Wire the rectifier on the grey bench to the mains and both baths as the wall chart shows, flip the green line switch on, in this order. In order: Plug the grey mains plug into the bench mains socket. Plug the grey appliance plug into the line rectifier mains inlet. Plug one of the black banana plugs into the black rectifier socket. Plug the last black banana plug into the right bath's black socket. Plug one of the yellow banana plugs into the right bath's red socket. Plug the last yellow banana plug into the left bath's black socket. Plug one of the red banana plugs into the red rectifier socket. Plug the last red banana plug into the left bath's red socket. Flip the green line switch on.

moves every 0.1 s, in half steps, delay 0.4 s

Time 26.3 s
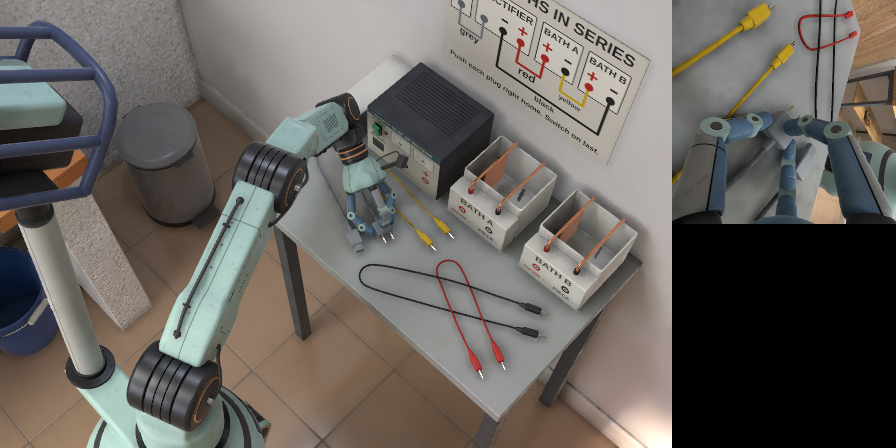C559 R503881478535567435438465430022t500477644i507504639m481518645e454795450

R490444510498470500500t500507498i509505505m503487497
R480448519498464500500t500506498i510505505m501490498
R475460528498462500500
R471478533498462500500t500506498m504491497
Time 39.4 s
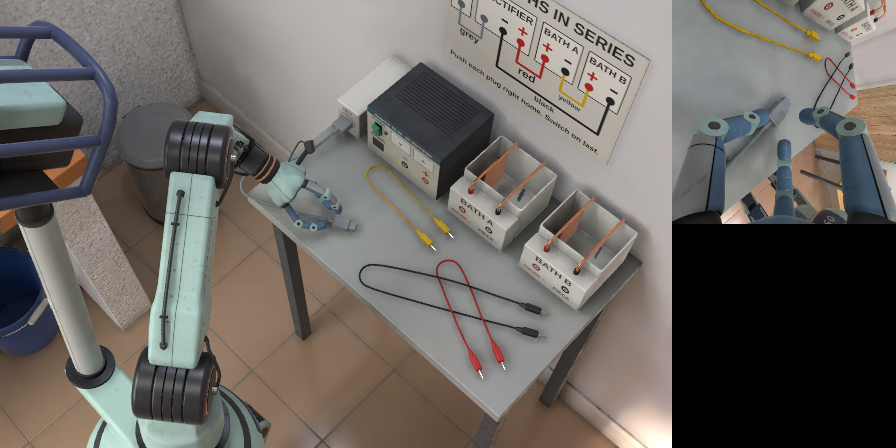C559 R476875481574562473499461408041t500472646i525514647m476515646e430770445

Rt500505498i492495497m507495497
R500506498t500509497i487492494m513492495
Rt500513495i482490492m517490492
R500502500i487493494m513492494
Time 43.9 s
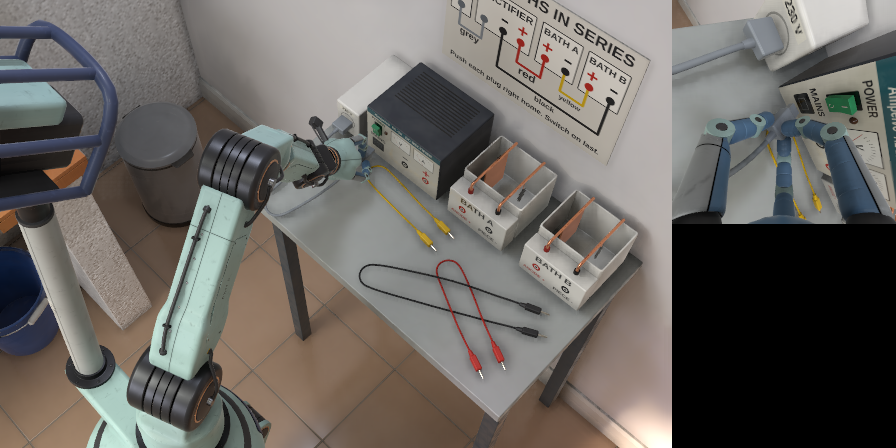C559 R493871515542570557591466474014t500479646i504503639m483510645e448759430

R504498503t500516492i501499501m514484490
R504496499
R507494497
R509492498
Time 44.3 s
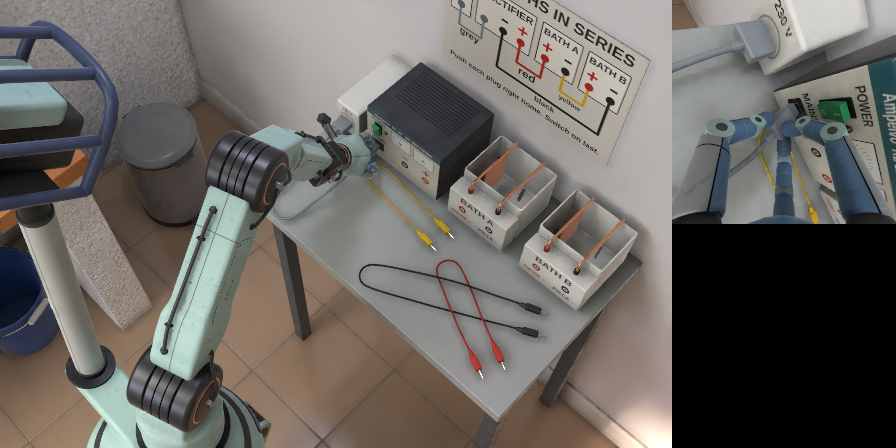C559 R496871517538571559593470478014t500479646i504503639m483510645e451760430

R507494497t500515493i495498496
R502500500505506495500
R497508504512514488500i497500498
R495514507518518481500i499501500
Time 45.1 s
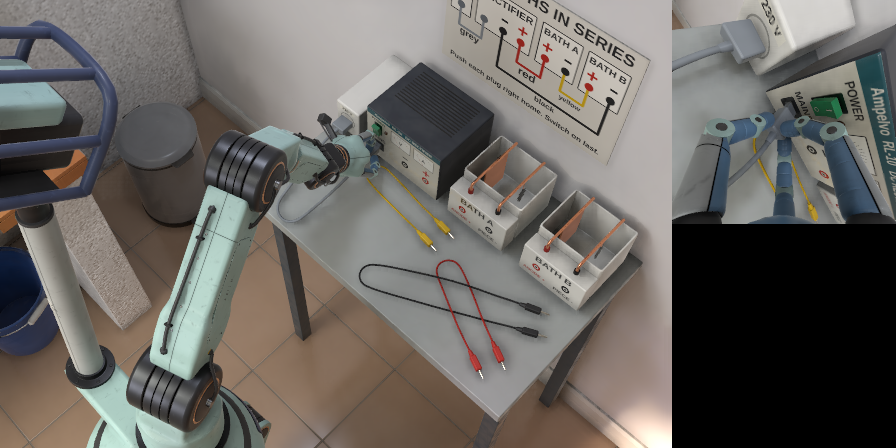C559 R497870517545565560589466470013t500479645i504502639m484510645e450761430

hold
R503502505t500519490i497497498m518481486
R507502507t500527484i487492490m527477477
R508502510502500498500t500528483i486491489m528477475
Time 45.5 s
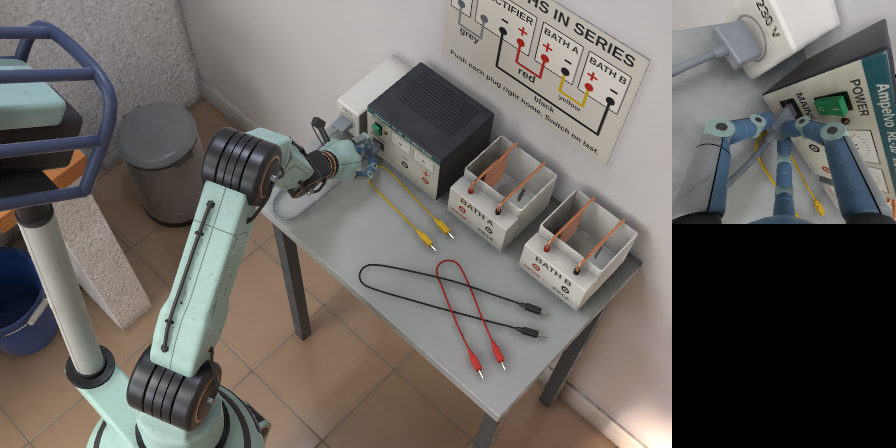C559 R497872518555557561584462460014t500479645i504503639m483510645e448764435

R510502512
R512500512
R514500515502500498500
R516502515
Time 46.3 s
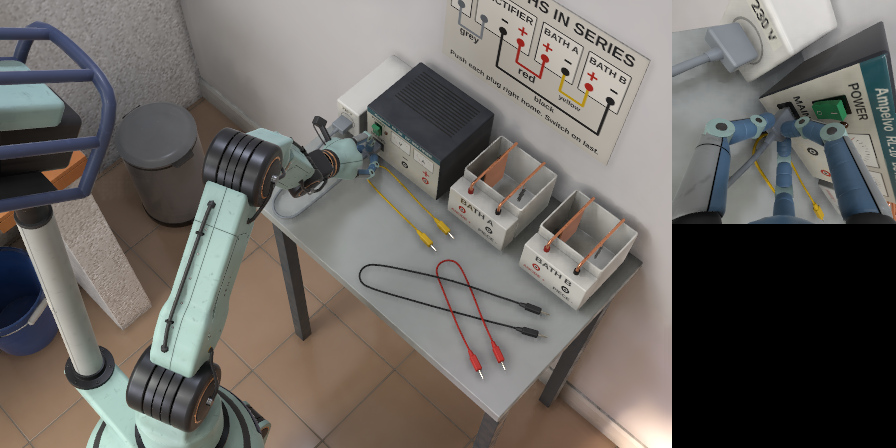C559 R497872519556556562583461460013t500480645i503503639m483510644e448765436

Ri488492490m528480478
R511504508
R504506501
R497504495
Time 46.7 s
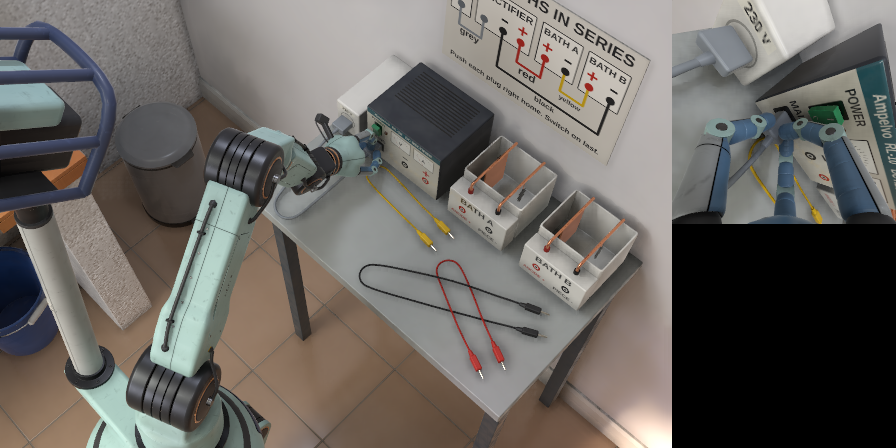C559 R499871521556556562583461460010t500480645i501501636m486512644e449766436

R495504493
R495504493
Ri487491489
hold
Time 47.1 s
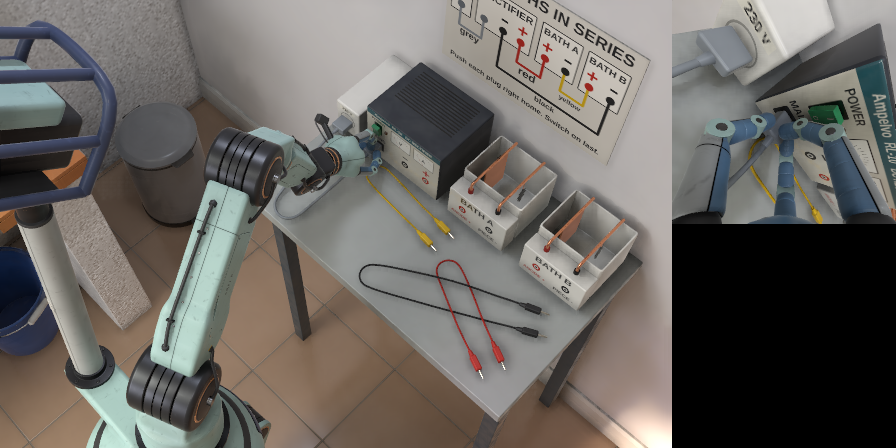C559 R499871521556555562583461459010t500480645i501501637m486512644e449766436

hold
R500500500500500500500
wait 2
R498500498
Rt500515493i492495494m517486489
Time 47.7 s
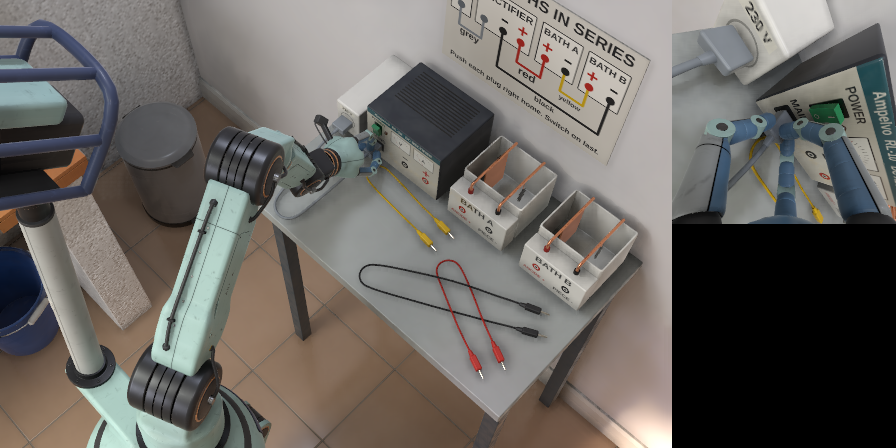C559 R498871521556555562583461459010t500481645i501502637m487513644e448766436

R497502495t500503499i498499499m503497499
R495504493498498502500t500498500i501501500m499501500
Ri502501500m499501500
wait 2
Rt500500499m499499500
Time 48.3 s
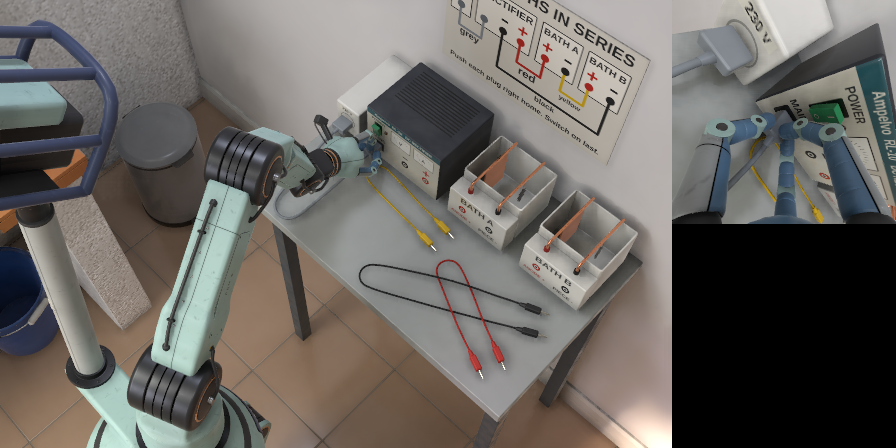C559 R498871520557554562582461459011t500480645i501501637m486513645e448766436

R498500500
R495498495t500499500i501501500m498500500
R490496490t500499500
R486488479t500498501i511506508m498496500
R483472462500502500500t500509497i500499503m512488494
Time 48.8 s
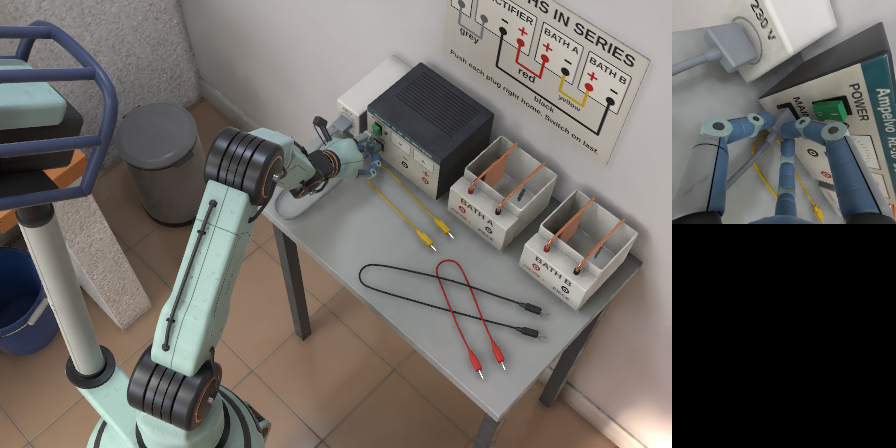C559 R498872520556555562583461460016t500477645i504503637m485514645e448766436

R494466444498506500500t500520491i487491492m524482484
R523474429498514500500t500501502i510505504m496501502
R551486422498522502500t500493505
R568494419497526504500
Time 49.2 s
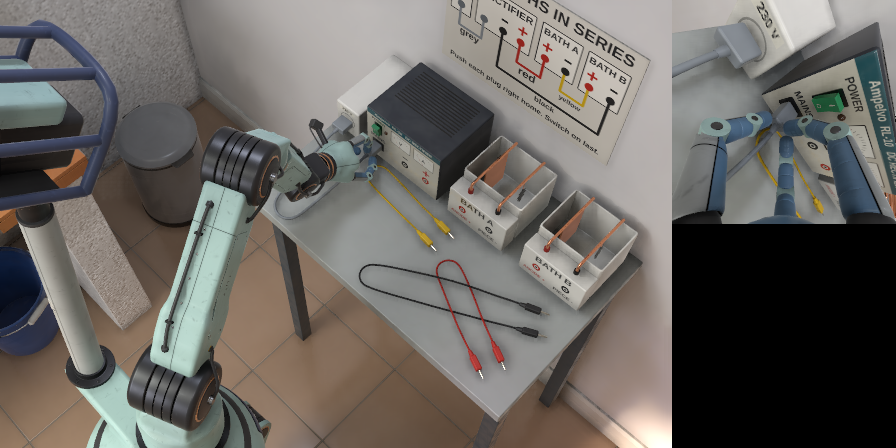C559 R495870516556555562583461460021t500476645i509506642m483512645e447763434

R573498424495528503500
R573502424496530501500
R575500422498532502500
R573500424497534504500
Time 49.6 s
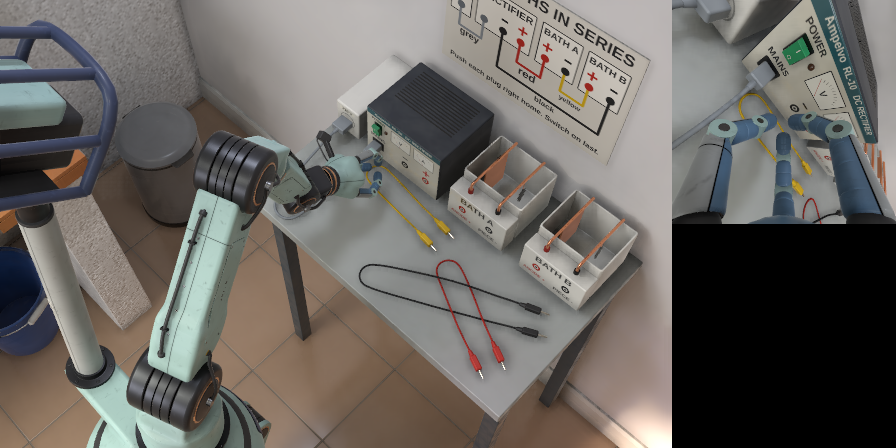C559 R502865500562557554578462451020t500480646i515508645m484508645e447756426

R575500424495536503500
R575502424495536503500
R573502424497536504500
R573500426497534504500
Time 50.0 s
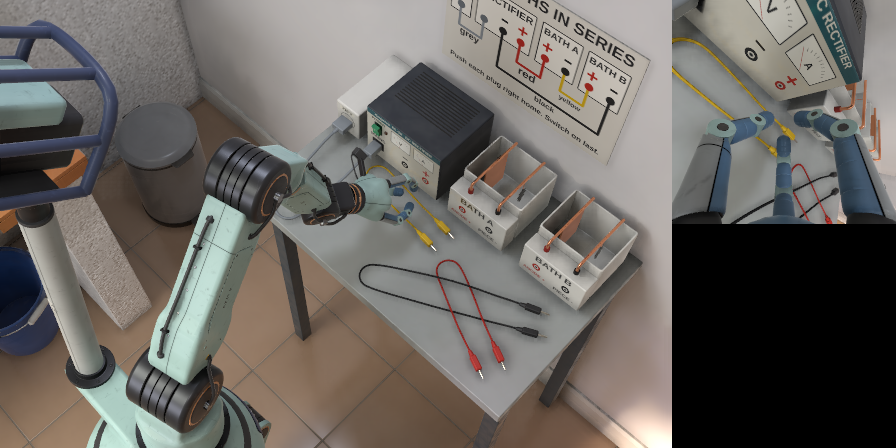C559 R518865483571559539567462436027t500479647i519511646m481510646e452754421

R573500424497534504500
R573500426499534504500
R575502424499532504500
R575502424499530504500
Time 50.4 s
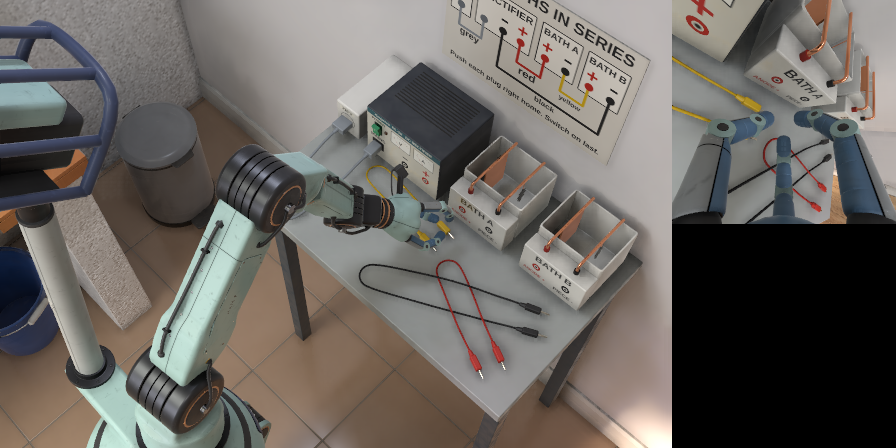C559 R534865466576562518549463421027t500479647i519511646m481511646e457754418

R573504426499530504500
R572508430497526504500
R564518439498522502500
R548530458500518500500
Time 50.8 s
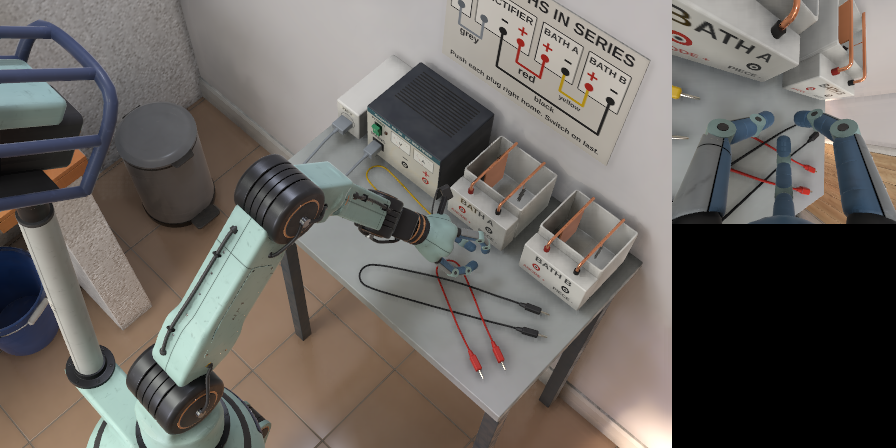C559 R551866448576565499530464412027t500479647i519511646m481511646e464756414

R533536476500512500500
R520532489
R511524494500502500500
hold
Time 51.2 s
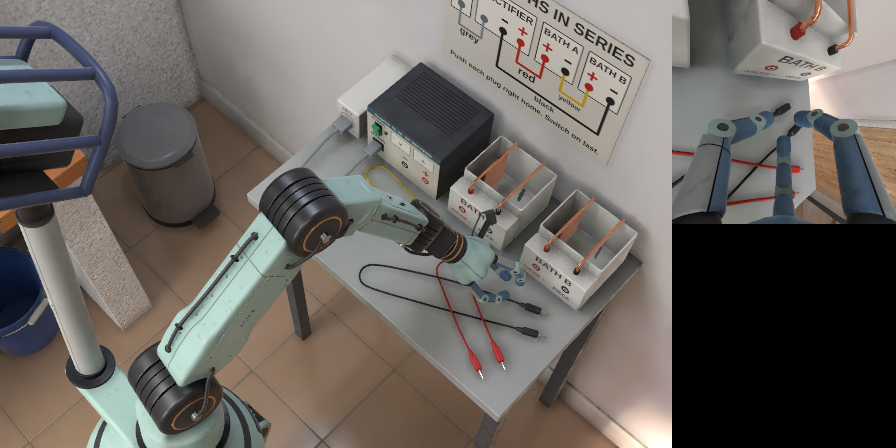C559 R565869433573567485514464408027t500479647i519511646m481511646e472761412

R500504500
hold
hold
R519508497
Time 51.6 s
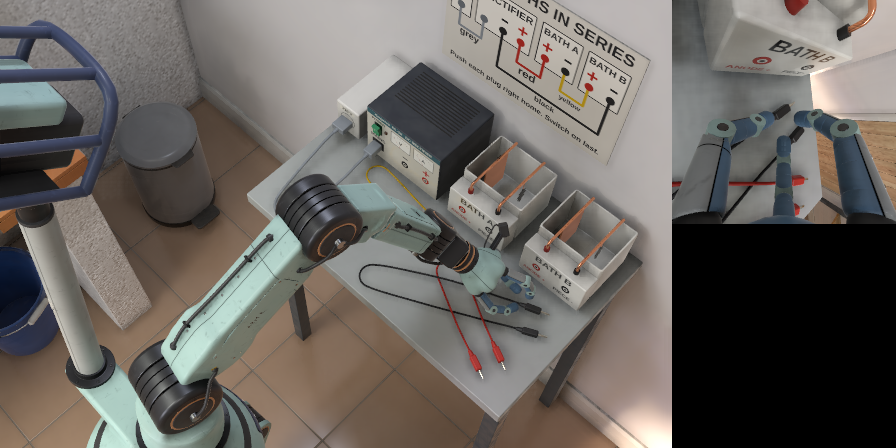C559 R569875431572567482510464407027t500479647i519511646m481511646e477767413

R536518492
R534524494500502500500
R521524496
R511518498500500500500
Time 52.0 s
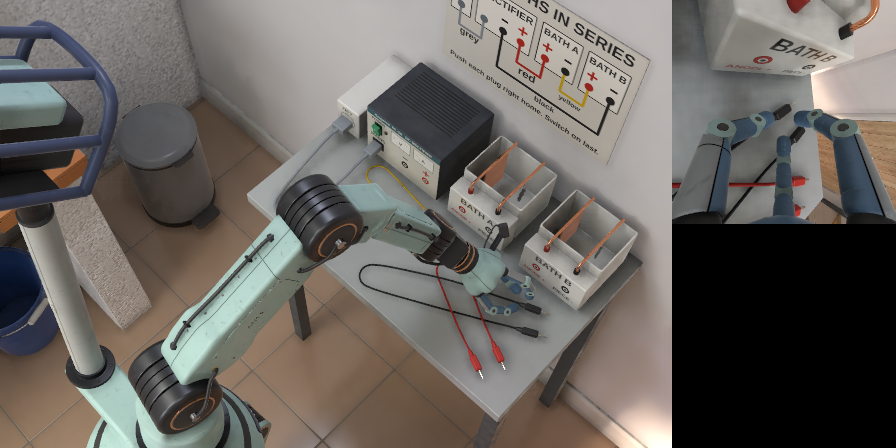C559 R570875431572567482510464407027t500479647i519511646m481511646e478767413

R504514499t500503500i497499500m503499500
R502508500t500503499i496498499m503499499
R500508500t500506498i491495497m508496497
Rt500509496i488493494m512493494
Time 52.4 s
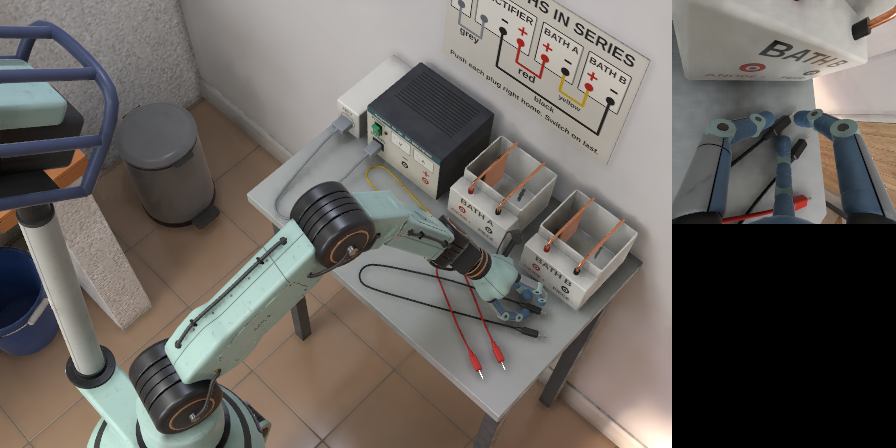C559 R576880430572567481509464407027t500479647i519511646m481511646e482773413

R500506498t500505498i493496496m507496497
R500504500t500504498i495497497m506496497
R500504500t500502499i499500500m503495498
Rt500503499i499499500m504494497
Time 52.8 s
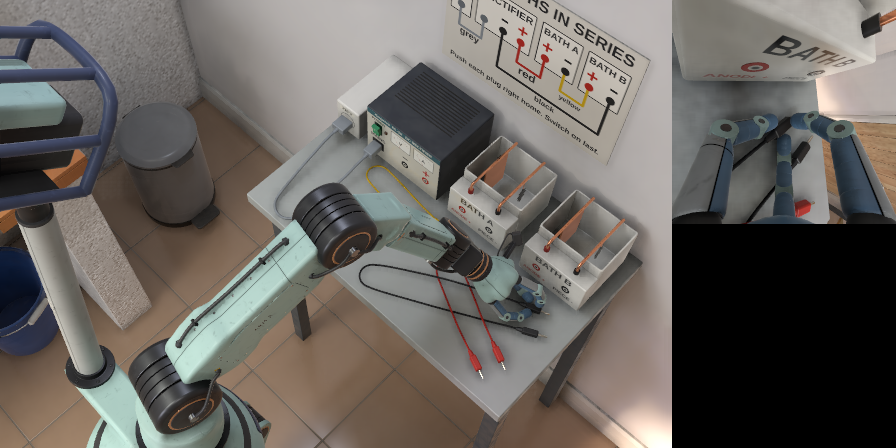C559 R576882430572567481510464407015t500485645i513508645m486508644e483774413

Rt500504499i498499499m505493496
Ri497498499m506492496
Rt500505498i496498498m507491496
R500504498
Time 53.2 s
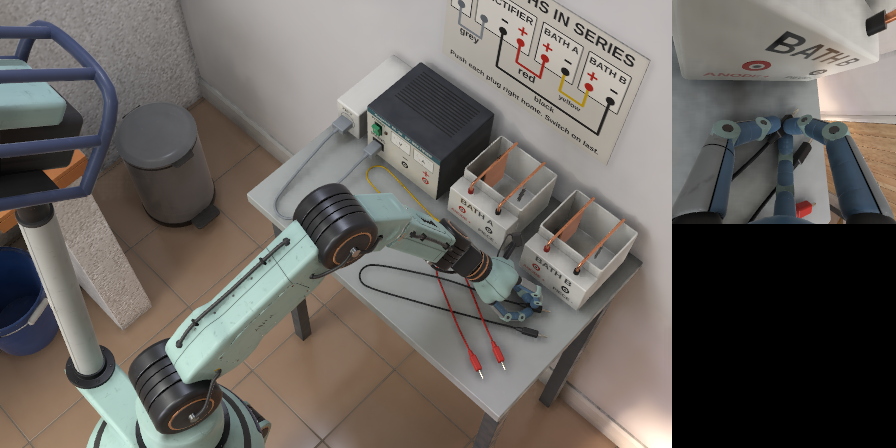C559 R576882430572567481510464407008t500487643i507504641m489509644e483775413

hold
hold
R500492500
R500474500
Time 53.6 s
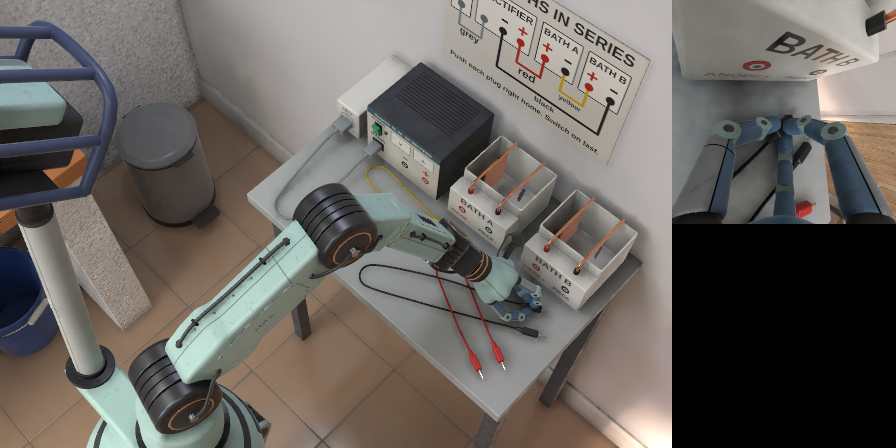C559 R576882430572567481510464407007t500487644i506504641m488509644e483775413

R495446505500492500500t500504498i500500501m505492496
R484426511500484500500t500503499i503502502m503493497
R462436532500480498500
R439456554500476498500i502501501
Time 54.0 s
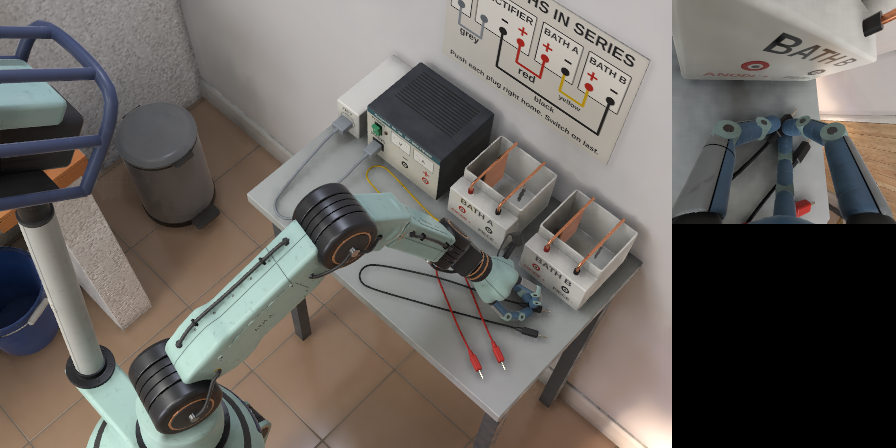C559 R576881430572567481510464407006t500487644i505503641m489508644e483774413

R425480567500472498500t500502500i504502502m500496499
R420494569500470498500i503501501
R418500570500468498500i503501501
R420500571500468498500t500504498i500499500m502496498
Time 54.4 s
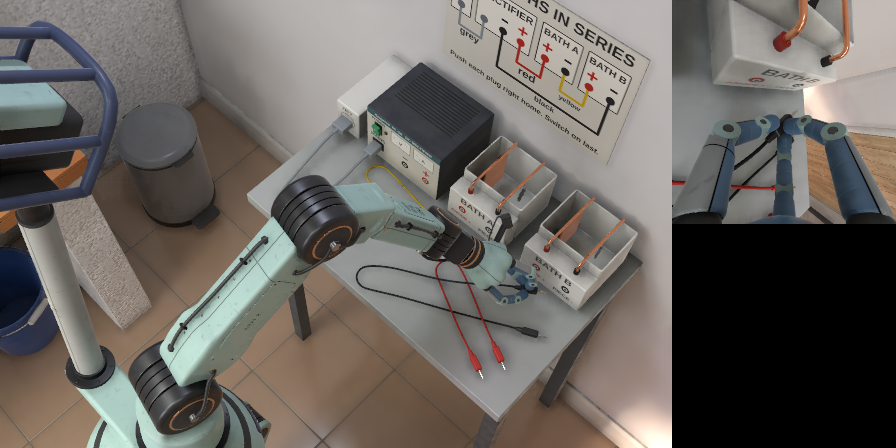C559 R570868435574566490520464409008t500486645i507504642m488507645e476764410

R422500569500468500500i498499499m504495498
R423500567500466500500t500505497i496498498m506495497
R423500567500466498500t500506497i495498498m507494496
R422500569502466498500t500507497i495498498m508493495
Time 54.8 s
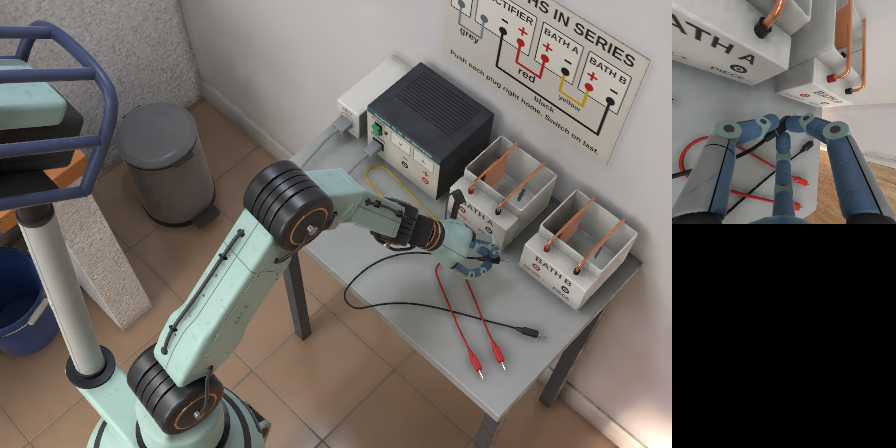C559 R553866451576565507540463416012t500485646i510506643m486507645e467757412

R420500571502466498500t500507497i496498498m508492495
R422500569502466498500t500508497m509491495
R422500571502468498500i498498499
R422500571502470500500
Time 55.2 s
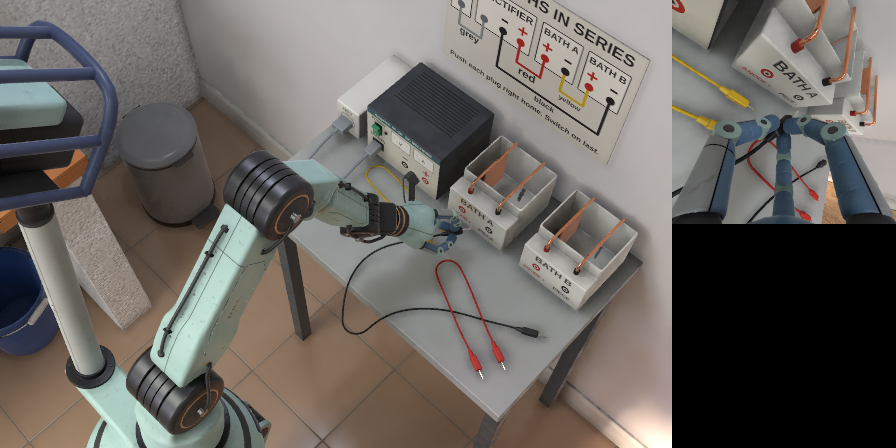C559 R536866466573564526559462429008t500486645i506504642m487507645e460754415

R422502573502472500500
R430506571502474498500
R454516561500480498500
R479524549500486500500t500509496i499500500m509491494
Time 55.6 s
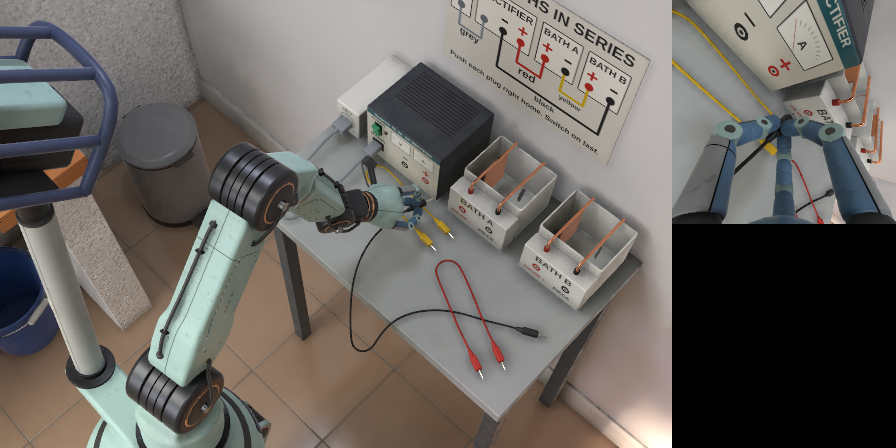C559 R518866482565562543573461444005t500486645i504502641m488507645e454753418

R496524534t500507497i501501501m507492495
R504520521502496500500t500505498i503502502m505493496
R504512509
Ri501501500
